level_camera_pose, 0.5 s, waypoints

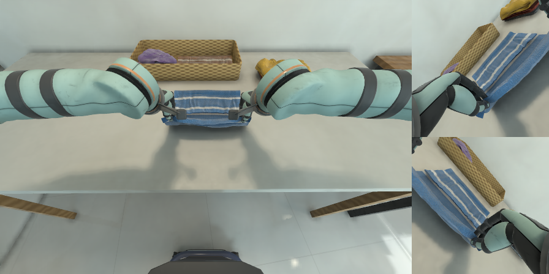R 110 319 299, 0 100 4, -4 -5 100, 1, tips 13 33 104, 17 48 105, 4 47 105. L -102 317 301, 0 100 5, -6 5 -100, 0, tips 13 -34 104, 17 -47 105, 3 -46 104. Base. Head 0 34. Camera 400, 0 81 58, 100 0 0
R527580325500600504496495600001t500500500i500500500m500500500 L475579325500600505494505400000t500500500i500500500m500500500 B500500500 E500500

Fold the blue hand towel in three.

R528573339500600499496501600000t501513495i500490497m500497499 L475573339500600508494508401000t501487495i500510497m500503499
